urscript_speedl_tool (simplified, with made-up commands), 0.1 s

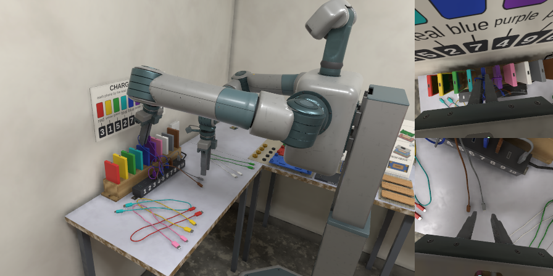R 29 674 1130, 1 100 0, 29 0 96, 42. L -260 550 1146, -26 96 14, 50 0 87, 7. Base. Camera 733, 2 41 91, 100 -6 0

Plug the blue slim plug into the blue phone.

right: speedl(in_tool([0.000, 0.000, 0.000, 0.00, 0.00, 0.00]), a=5)
right: rq_move(170)
left: speedl(in_tool([0.012, 0.003, -0.040, 0.00, 0.00, 0.00]), a=5)
left: rq_move(254)
set_base([0.000, 0.000, 0.00])
